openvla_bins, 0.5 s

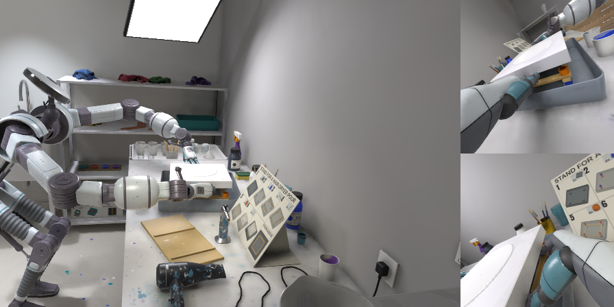R -142 185 1765, -14 21 97, 99 2 14, 75, tips 22 -9 152, 22 118 156, 8 54 93. L -244 124 2152, -1 99 10, -57 -9 82, 35, tips 73 -128 92, 38 -177 120, 7 -190 126. Base. Camera 1560, 8 -96 -27

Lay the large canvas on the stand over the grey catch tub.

128 129 128 128 128 128 160 128 128 128 127 130 127 128 128 128 128 128 128 128 128 128 77 128 128 128 128 128 128 128 128 128 128 128 128
